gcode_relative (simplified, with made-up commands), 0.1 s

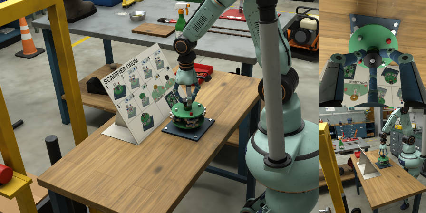R 337 7 130, 0 0 -100, 42 91 0, 34, tips 0 -24 146, 22 12 146, -22 14 146. Base. Camera -363 1314 975, 47 -73 -50, -86 -51 -7

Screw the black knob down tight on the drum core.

G91 G1 X0.4 Y-0.6 Z-0.1 A0.0 B0.0 C-12.6 S19.4
